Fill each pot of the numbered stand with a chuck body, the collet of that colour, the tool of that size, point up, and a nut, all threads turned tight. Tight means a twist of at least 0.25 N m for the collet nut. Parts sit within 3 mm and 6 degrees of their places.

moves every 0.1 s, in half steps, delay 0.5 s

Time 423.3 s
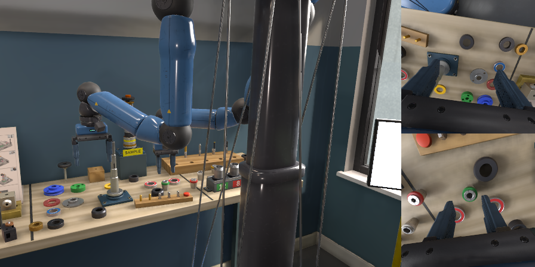C513 R466617561501600500405501470046e541545537 L411587506500600500409500458094e482554479

hold
R500500500500510500500
R500500500500518500500
R500500500500524500500
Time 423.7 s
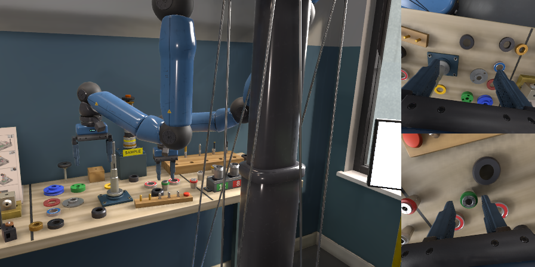C513 R465622561500600500404500472046e540544537 L411587506500600500409500458094e482554479

R500500500500530500500
R502500500500532500500
R502500500500532500500
R500500500500532500500
R500500500500532500500
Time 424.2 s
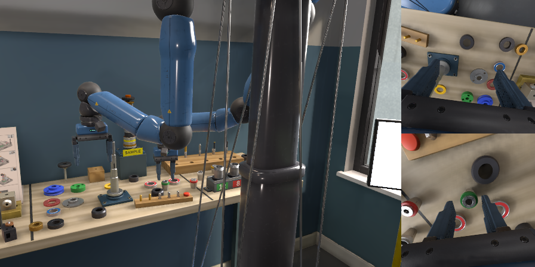C513 R466622561500600500402500478046e540544537 L411587506500600500409500458094e482554479

R500498500500532500500
R502500500500532500500
R500500500500532500500
R500500500500532500500
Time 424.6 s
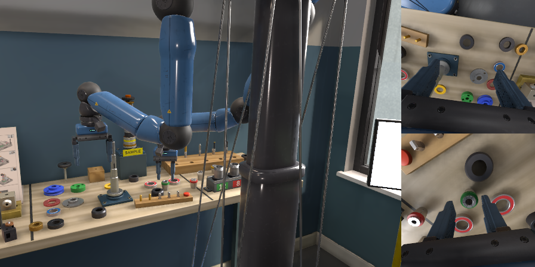C513 R466622560500600500400500502046e540545537 L411587506500600500409500458094e482554479

R500498500500530500500
R502500500500524500500
R502500500500518500500
R500502500500514500500
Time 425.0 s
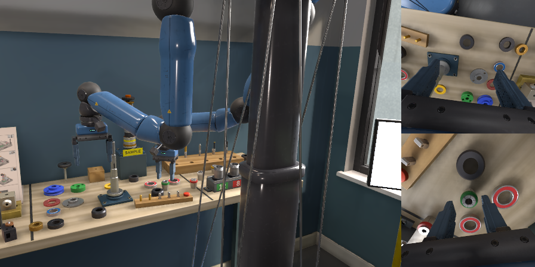C513 R466622561500600500404500526046e540545537 L411587506500600500409500458094e482554479

R500510500500508500500
R500518500
R500522500
R500520500500500500460
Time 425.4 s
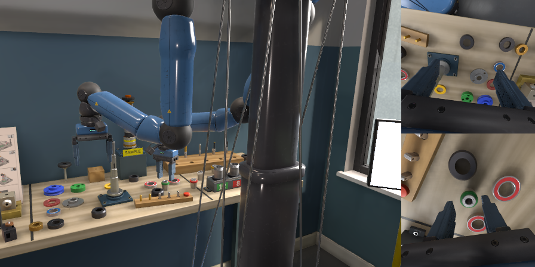C513 R466622561500600500412500547046e540544537 L411587506500600500409500458094e482554479

R500514500500500500460
R500506500500500502460
hold
R502500500500500500462
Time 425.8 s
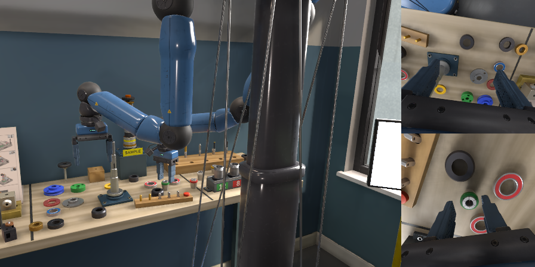C513 R466624560500600500415500553046e539544538 L411587505500600500409500458094e482554479

hold
hold
hold
hold
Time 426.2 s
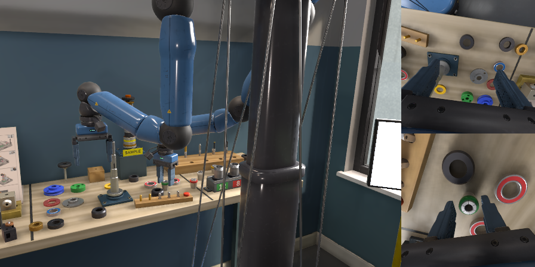C513 R466628561500600500415500553038e538544538 L411587506500600500409500458094e482554479

hold
R500472500
R502446500500498500500
R506438501500488500500
R519442502500476500500
R534444504500470500500
R549450507500466498500
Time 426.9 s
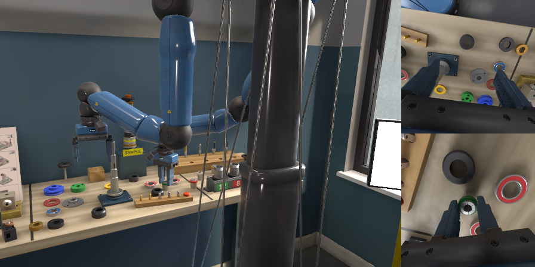C513 R466628561500600500415500553032e538544538 L411587506500600500409500458094e482554479

R559458506500464498500
R565464507500466500500
R568470508500466500500
R570476508500464498500
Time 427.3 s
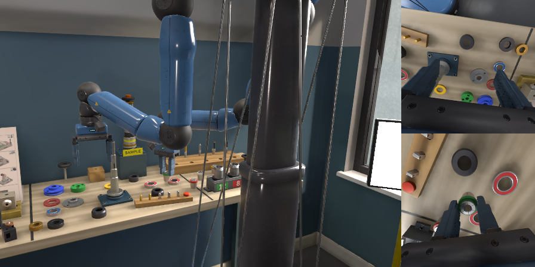C513 R468615561500600500411500545032e544546537 L411587506500600500409500458094e482554479

R570482510500464498500
R572484509500466500500
R572486509500466500500
R574490509501466498500
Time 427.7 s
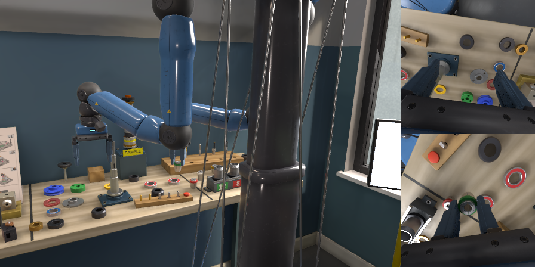C513 R480606562500600500402500520032e555550534 L411587506500600500409500458094e482554479

R574494509502466500500
R572498508500466500500
R565500507500468498500
R555502507500472498500
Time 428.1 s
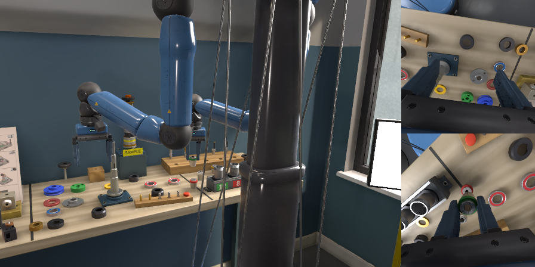C513 R496601565500600500400499493032e568553531 L411587506500600500409500458094e482554479

R536504506500482500500
R521504503500490500500
R509502502502494500500
R502500500
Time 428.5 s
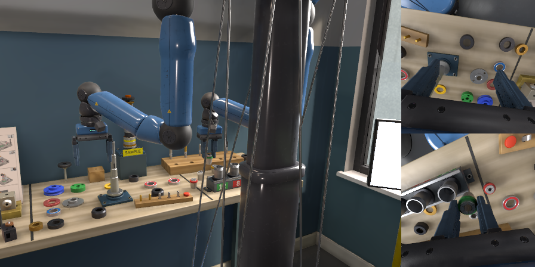C513 R512600567499600500405499467032e579554525 L411587506500600500409500458094e482554479

hold
hold
R502510500
R502522500
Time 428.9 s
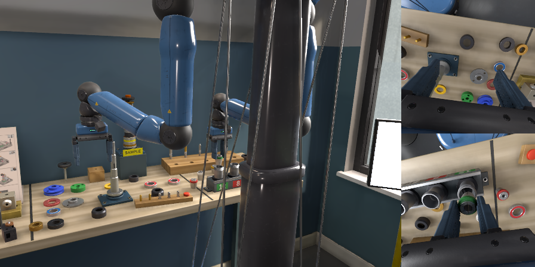C513 R521601568500600500411500453032e584553521 L411587506500600500409500458094e482554479

R502534500
R500540500
R500530500
R500514500500500500512
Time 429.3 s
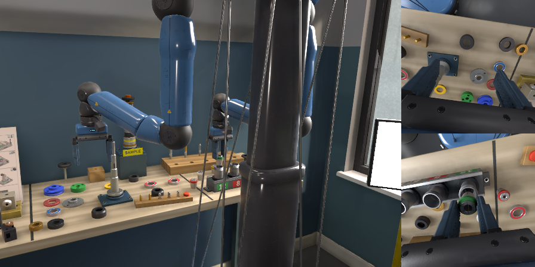C513 R521601568500600501412500452032e585553520 L411587506500600500409500458094e482554479

hold
R502500500
hold
hold
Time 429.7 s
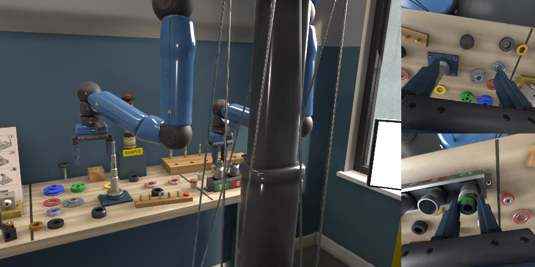C513 R521608568500600500412500453032e585553520 L411587506500600500409500458094e482554479

hold
R500496500
R500482500
R498468500500500500503
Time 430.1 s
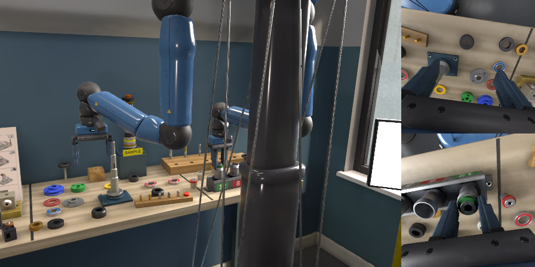C513 R521610568500600500412500453043e586553520 L411587505500600500409500458094e482554479

R486472510500498500500
R469486518500496500500
R444502515500494500500
R423512506500492500500
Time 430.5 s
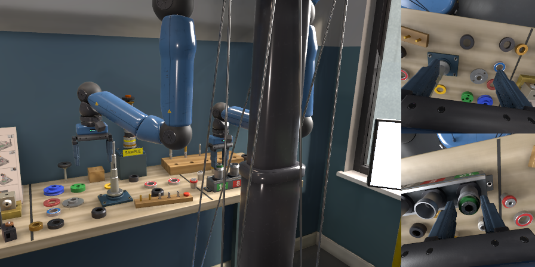C513 R521610568500600500412500453044e586553520 L411587506500600500409500458094e482554479

R418528491500490500500
R423542479500490500500
R442552481498490500500
R458556487498492500500
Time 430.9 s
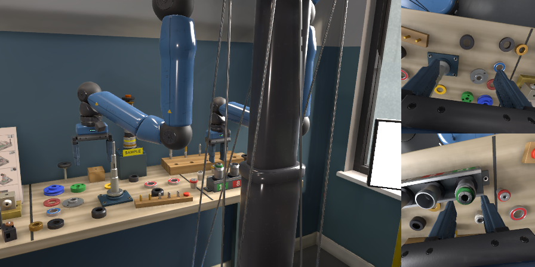C513 R518605570500600501413500451047e582553522 L411587505500600500409500458094e482554479

R478548495500494502500
R491536498500496502500
R498520500
R498506500
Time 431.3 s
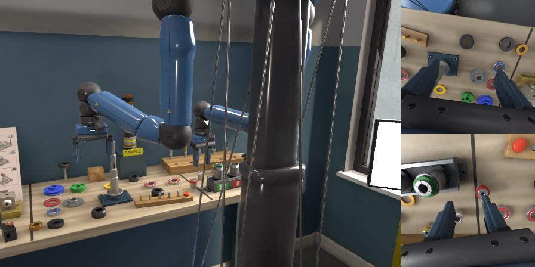C513 R501611568500600501416501445047e571553529 L411587506500600500409500458094e482554479

R500500500
hold
hold
hold
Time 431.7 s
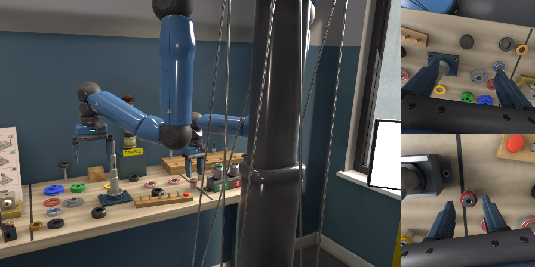C513 R495621567500600500419500441047e566553531 L411587505500600500409500458094e482554479

R500514502
R500526502
R500524502
R500516500500500500460
R500510500500500500460
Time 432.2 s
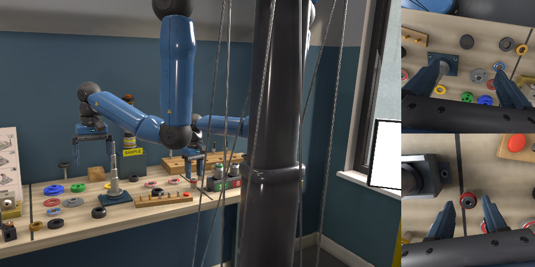C513 R495622567500600500419500441047e566553532 L411587505500600500409500458094e482554479

R502506500500500500460
hold
hold
R500498500500500500466
